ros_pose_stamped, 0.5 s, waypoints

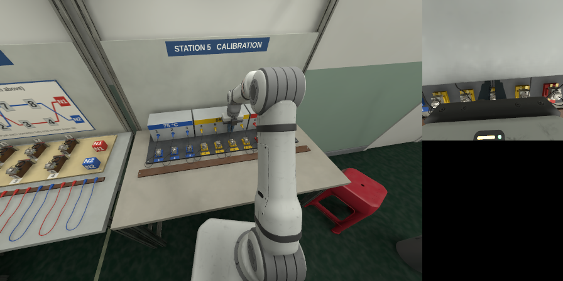R 643 99 70, 7 2 -100, 27 -96 0, 9. Base. Head 5 46. Camera 3 157 637, 69 6 -72, 9 -100 0
pose: {position: {x: 0.6435, y: 0.0994, z: 0.0696}, orientation: {x: -0.990, y: -0.135, z: -0.038, w: 0.005}}
gripper: {position: 0.0090}
base: {forward: 0.0000, left: 0.0000, turn_left: 0.000}
head: {pan: 0.089, tilt: 0.808}

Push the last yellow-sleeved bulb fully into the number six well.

pose: {position: {x: 0.6337, y: 0.0974, z: 0.0859}, orientation: {x: -0.990, y: -0.134, z: -0.044, w: 0.006}}
gripper: {position: 0.0200}
base: {forward: -0.0001, left: 0.0000, turn_left: 0.001}
